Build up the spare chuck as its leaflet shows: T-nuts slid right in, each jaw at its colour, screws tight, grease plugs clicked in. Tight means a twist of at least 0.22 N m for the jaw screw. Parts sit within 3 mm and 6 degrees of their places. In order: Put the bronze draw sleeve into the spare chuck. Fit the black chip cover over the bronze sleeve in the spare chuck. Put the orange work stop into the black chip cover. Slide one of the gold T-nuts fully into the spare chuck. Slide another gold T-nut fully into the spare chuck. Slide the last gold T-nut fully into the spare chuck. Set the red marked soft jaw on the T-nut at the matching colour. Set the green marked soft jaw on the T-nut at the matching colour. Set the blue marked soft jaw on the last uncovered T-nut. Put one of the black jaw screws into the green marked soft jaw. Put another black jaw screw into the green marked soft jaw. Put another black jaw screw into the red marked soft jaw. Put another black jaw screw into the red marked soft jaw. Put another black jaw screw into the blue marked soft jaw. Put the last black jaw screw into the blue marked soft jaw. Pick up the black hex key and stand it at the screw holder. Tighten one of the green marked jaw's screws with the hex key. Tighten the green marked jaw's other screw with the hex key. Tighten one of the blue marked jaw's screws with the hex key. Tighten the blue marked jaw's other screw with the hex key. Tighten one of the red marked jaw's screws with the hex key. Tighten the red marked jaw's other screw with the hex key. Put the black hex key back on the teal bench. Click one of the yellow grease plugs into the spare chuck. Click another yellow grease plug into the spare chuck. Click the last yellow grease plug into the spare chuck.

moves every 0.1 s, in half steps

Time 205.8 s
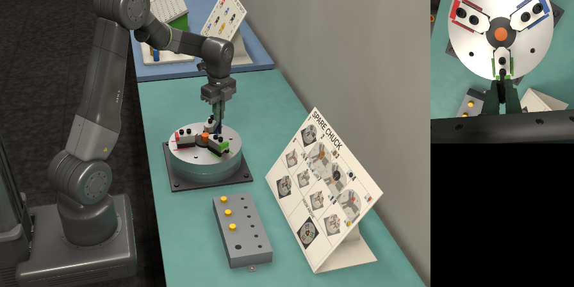C535 R503708573500600500576500565008e446595523

R503520497503552499500
R503516497502542501500
R501512498500524500500
R501508498500510500500
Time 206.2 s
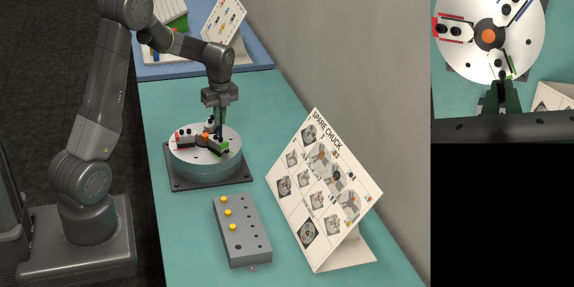C535 R504711573501600500590499544008e448596524

R499506497
R499506497
hold
hold
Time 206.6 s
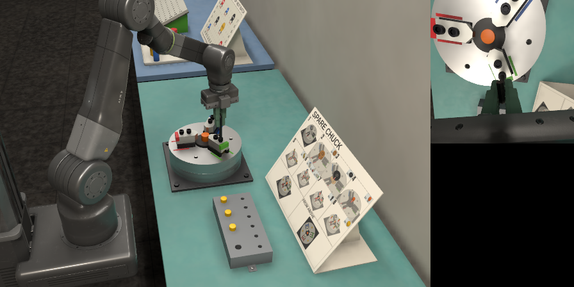C535 R504713573500600501590500543008e448597525

hold
R499498497500514500532
R499500497500530500500
R501500498500536500500
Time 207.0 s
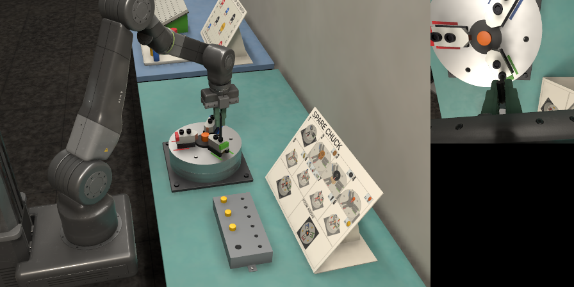C535 R504713573501600500596499530008e448597525

R501500498499536502500
R501500498499536502500
R504498501500536500500
R515498518500526500500
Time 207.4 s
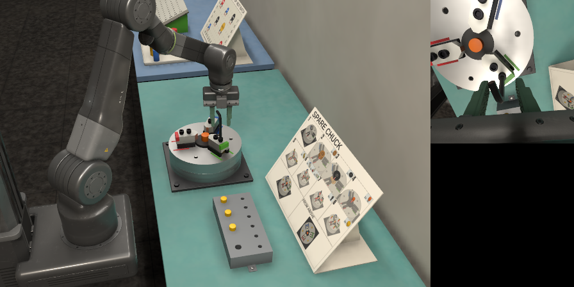C535 R505713574500600500600500504040e449597526

R530498531500514500500
R548500522500510500500
R555500499501510498500
R550500470501508498500
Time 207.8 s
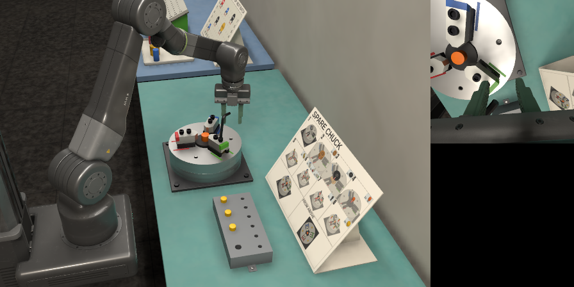C535 R515713577500600500600500496040e455601529

R535498451500508500500
R509498440500510500500
R484498440500510500500
R460498455501508498500
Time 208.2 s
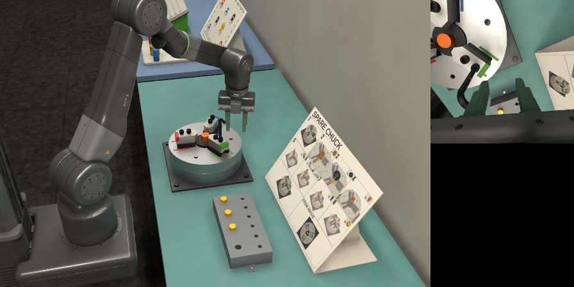C535 R516713565500600500599500488040e456599524

R445498476500508500500
R442498504500510500500
R449498525500510500500
R470500545500510500500
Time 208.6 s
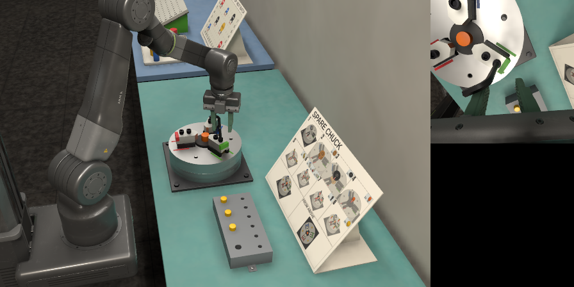C535 R505713568500600500598500482040e449596522

R495500553500508500500
R522500547500508500500
R542498531502510501500
R553498505502510501500
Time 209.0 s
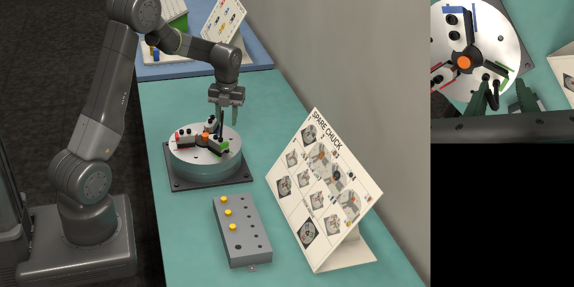C535 R511713577500600500597500475040e452600528

R555500480500510500500
R539500458500510500500
R519498443500510500500
R490498440500508500500
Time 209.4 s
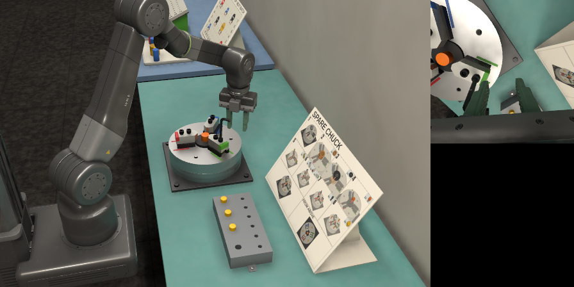C535 R518713568500600500595500467040e457600525

R467498447500508500500
R449498469500510500500
R441498493500510500500
R447500520500508500500
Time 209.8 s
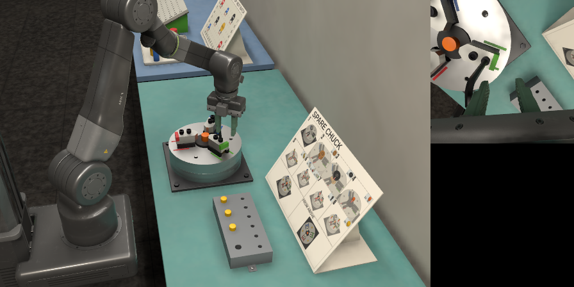C535 R507713563500600500592500461040e451596521

R460500539500508500500
R486498550500510500500
R513498551500510500500
R536500537500510500500
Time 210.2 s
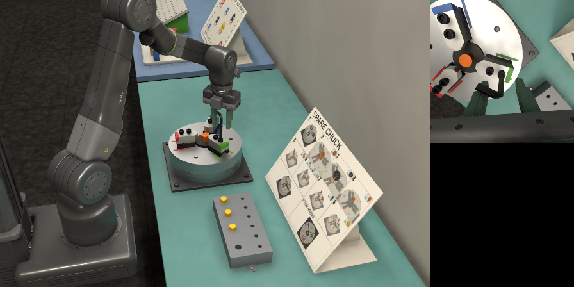C535 R506713574500600500589500455040e450597526

R551500517500510500500
R554500488502510501500
R545498464502508501500
R526498447501508498500
